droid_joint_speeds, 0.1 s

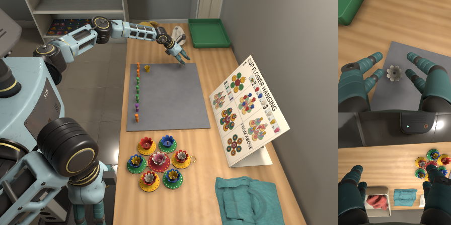R joints 156 66 -119 110 -55 112 134, 352 -299 363, 0 0 -100, 0 100 0, 112, tips 19 -66 131, 19 66 131, -19 66 131, -19 -66 131. L joints 91 63 -115 50 -77 32 -85, 625 622 73, 61 21 -77, 33 -95 0, 43, tips 19 30 131, 19 -29 131, -19 -30 131, -19 30 131. Torso joints 649. Base. Camera 491 -485 881, 4 65 -76, 100 -2 3

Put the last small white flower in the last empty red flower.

[0.00, 0.00, 0.00, 0.00, 0.00, 0.00, 0.00, 0.00, 0.000, 0.000, 0.000, 0.000, 0.000, 0.000, 0.000, 0.000, 0.000, 0.000, 0.000, 0.000, -0.12, -0.04, 0.03, -0.05, 0.05, -0.08, -0.02, 0.70, 0.000, -0.009, 0.000, 0.000, 0.000, 0.000, 0.000, 0.000, 0.000, 0.000, 0.000, 0.000, 0.000, 0.000, 0.000, 0.00]
